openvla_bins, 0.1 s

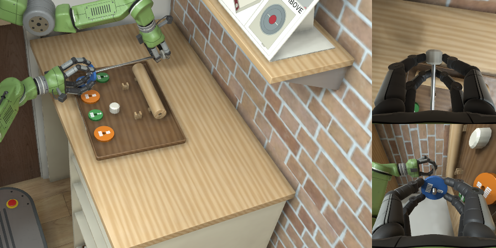R -320 -168 1751, 86 -28 43, -12 70 70, 39, tips 19 -27 146, 18 28 146, -18 28 146, -18 -27 146. L -92 -242 1864, 23 53 82, 51 65 -56, 26, tips 19 21 146, 18 -21 146, -18 -5 145, -18 4 145. Base. Camera 1272, 12 -70 -71

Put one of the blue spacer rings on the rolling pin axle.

129 128 129 128 128 128 48 128 128 128 128 128 128 128 128 128 128 128 128 128 128 128 128 128 128 24 128 128 128 128 128 128 128 128 128 128 128 128 128 128 128
